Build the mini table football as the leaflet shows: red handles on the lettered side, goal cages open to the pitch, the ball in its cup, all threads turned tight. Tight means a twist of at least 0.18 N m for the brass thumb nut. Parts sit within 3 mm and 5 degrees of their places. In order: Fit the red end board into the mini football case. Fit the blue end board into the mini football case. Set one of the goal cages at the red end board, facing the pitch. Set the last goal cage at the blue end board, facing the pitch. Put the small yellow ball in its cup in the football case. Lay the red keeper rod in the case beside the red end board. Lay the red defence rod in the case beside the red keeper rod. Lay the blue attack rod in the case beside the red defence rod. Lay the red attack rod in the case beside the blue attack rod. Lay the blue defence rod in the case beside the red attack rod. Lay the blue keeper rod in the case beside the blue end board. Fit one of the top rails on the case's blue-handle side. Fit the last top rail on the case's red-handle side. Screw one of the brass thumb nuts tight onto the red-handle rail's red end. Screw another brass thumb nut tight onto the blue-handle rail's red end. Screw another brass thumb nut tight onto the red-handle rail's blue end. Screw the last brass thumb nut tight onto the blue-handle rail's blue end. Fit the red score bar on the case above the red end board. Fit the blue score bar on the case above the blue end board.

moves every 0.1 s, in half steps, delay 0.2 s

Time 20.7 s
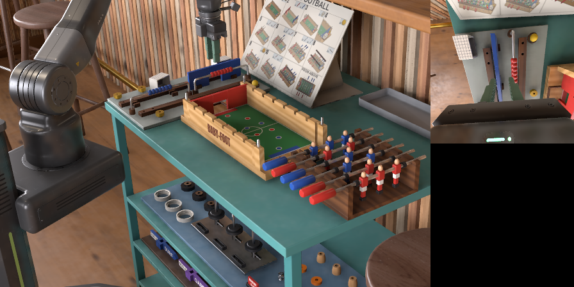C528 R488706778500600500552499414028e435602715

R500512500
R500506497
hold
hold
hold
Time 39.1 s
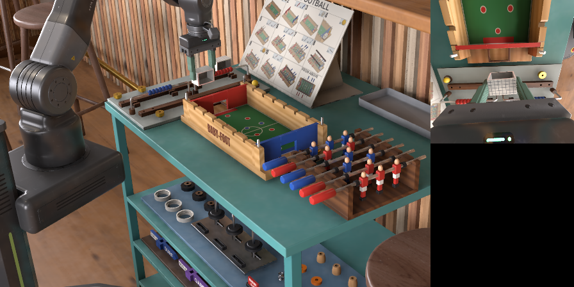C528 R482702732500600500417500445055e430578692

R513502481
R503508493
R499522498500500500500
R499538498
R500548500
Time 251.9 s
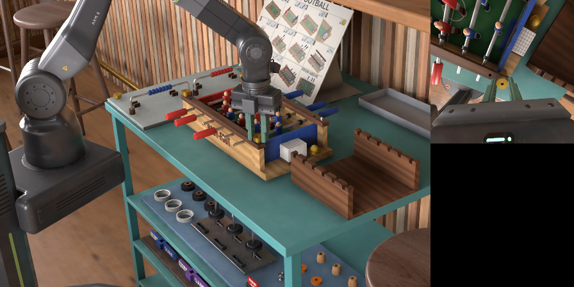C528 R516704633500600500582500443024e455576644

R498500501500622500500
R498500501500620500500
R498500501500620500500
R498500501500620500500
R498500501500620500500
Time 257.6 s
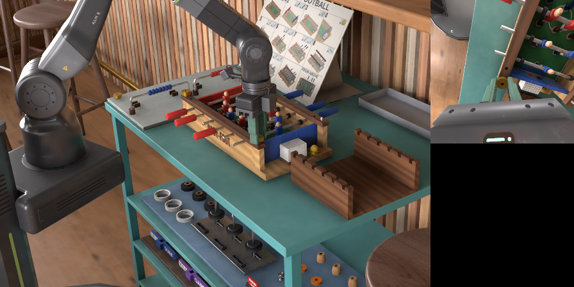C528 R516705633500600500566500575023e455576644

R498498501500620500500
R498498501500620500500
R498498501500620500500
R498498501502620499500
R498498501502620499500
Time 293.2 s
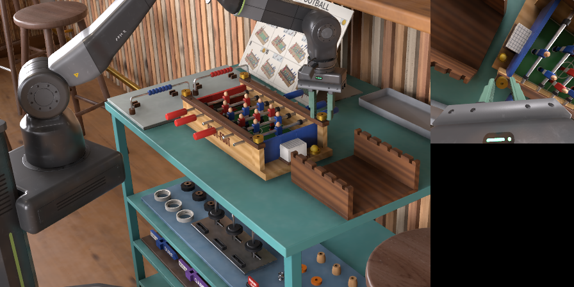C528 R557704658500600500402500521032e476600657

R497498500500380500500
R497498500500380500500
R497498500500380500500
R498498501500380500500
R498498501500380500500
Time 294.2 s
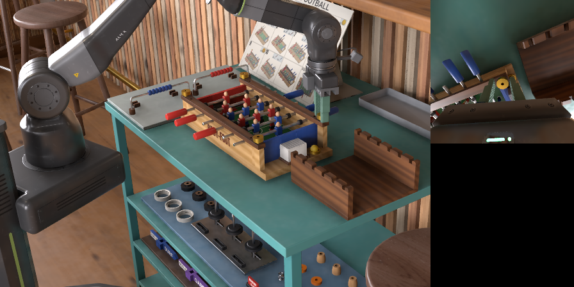C528 R557704658500600500533500406032e476600657

R497498500500380500500
R498498501500380500500
R497498500500380500500
R497496500500380500500
R499496498500380500500
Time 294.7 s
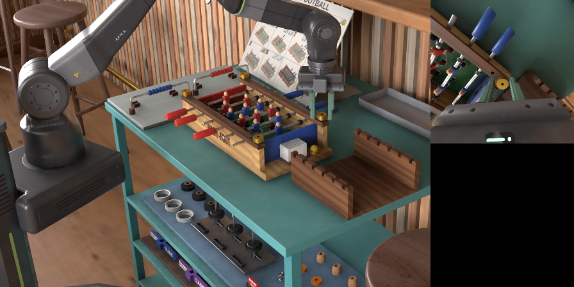C528 R557704658500600500599500489032e476600657

R497498500499380498500
R497500500499380498500
R498498501500380500500
R498498501500388500467
R497498500500430500500
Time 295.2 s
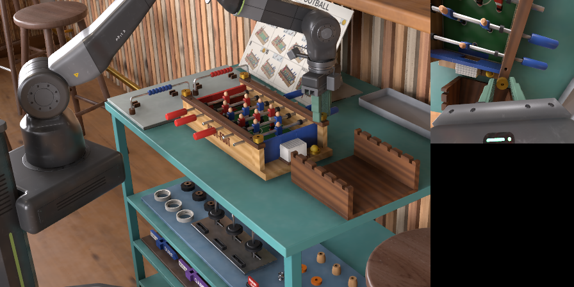C528 R557704658500600500544500590032e476600657

R497496500500474500500
hold
hold
R498498501502500499500
hold
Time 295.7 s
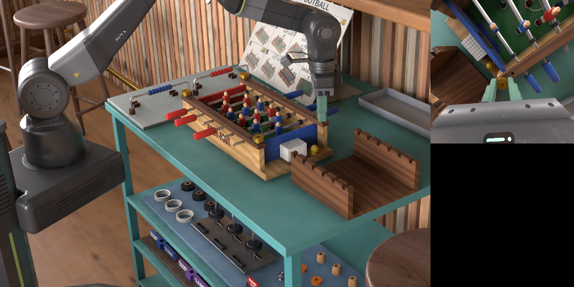C528 R557704658500600500503500600024e476600657

hold
R498498501500550500500
R498498501500600500500
R498498501502620499500
R498498501502622499500
R497498500500622500500
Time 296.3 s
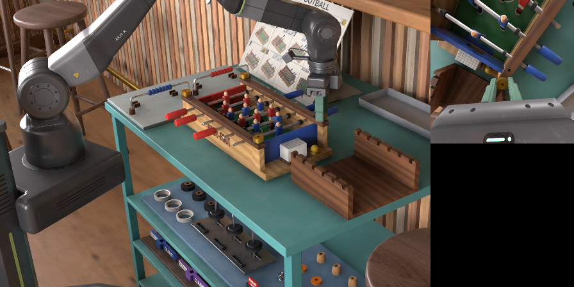C528 R557704658500600500557500582024e476600657

R497498500500620500500
R497498500500620500500
R497498500500620500500
R497498500500620500500
R497498500500620500500
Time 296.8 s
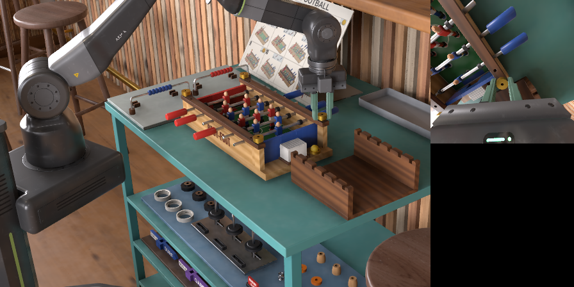C528 R557704659500600500600500496024e476600657

R497498500500620500500
R496498501502620499500
R496498501502620499500
R496498501500620500500
R496498501501622502500
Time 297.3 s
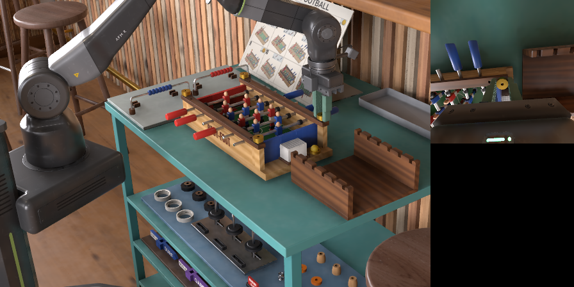C528 R558704658501600500540500409024e476600657

R496498501501622502500
R496498501501620502500
R496498501502620499500
R496498501502620499500
R496498501500620500500
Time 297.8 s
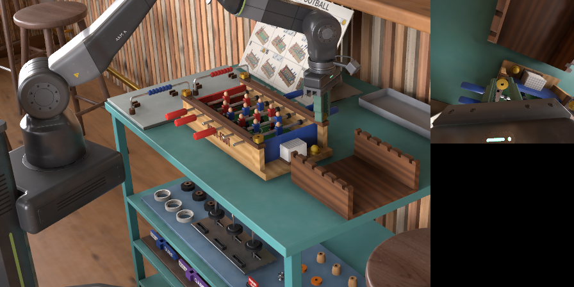C528 R558705658500600500435500424024e477600657

R497498502501620502500
R497498502502620499500
R497498502502620499500
R497498502502620499500
R497498502500620500500
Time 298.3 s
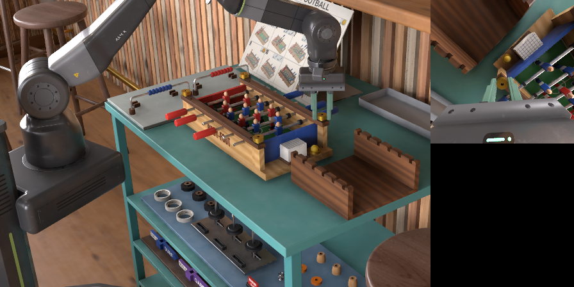C528 R557705658500600500403500525024e476600657

R497498502500612500510
R498498501502572499509
hold
R498498501500504500500
R498498501500492500500
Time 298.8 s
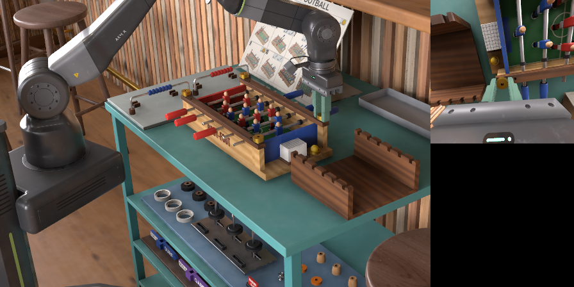C528 R557705658500600500457500590028e476600657

R497498500500450500500
R497496500500406500500
R497496500500384500500
R497498500500380500500
R497498500500380500500
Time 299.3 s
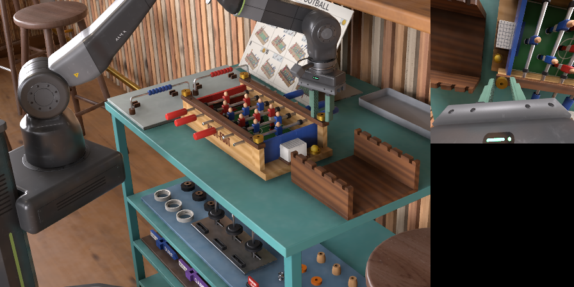C528 R557704659500600500421500561033e476600657

R497498500500380500500
R497498500500380500500
R497498500500380500500
R497498500500380500500
R497498500500380500500
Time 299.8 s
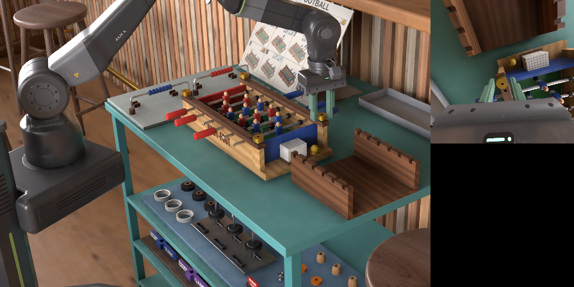C528 R557705658500600500416500446033e476600657

R497498500500380500500
R498498501500380500500
R498498501500380500500
R497498500500380500500
R497498500499380498500
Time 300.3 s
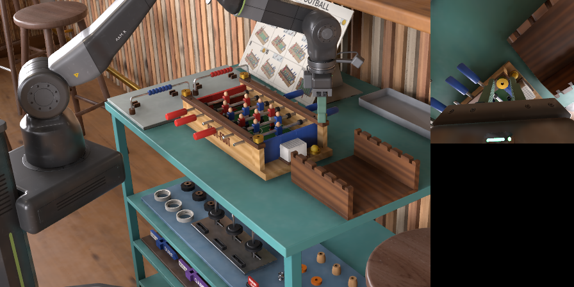C528 R557705659500600500511500401033e477600657

R497498500499380498500
R497496500500380500500
R499498498500380500500
R499498498500380500500
R498498501500380500500
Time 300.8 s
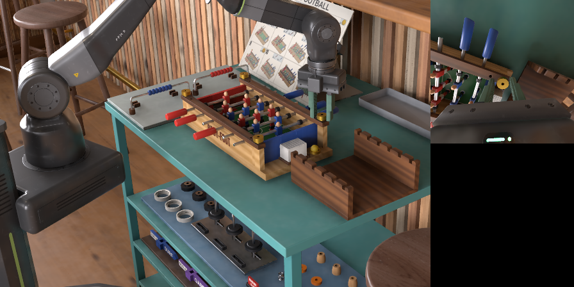C528 R557705658500600500594500466033e476600657

R498498501500380500500
R497498500500380500500
R497498500499380498500
R497496500500388497467
R496496501500430500500
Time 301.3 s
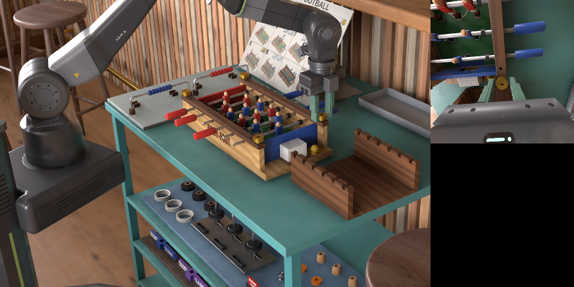C528 R558705658500600500579500561033e477600657

R497498500500474500500
hold
hold
hold
R497498500500508500500
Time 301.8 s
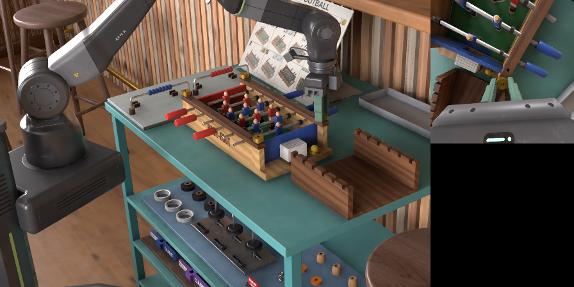C528 R557704658500600500546500589025e476600657

R497498500500544500500
R497498500500582500500
R497498500500602500500
R497498500500604500500
R497498500500604500500
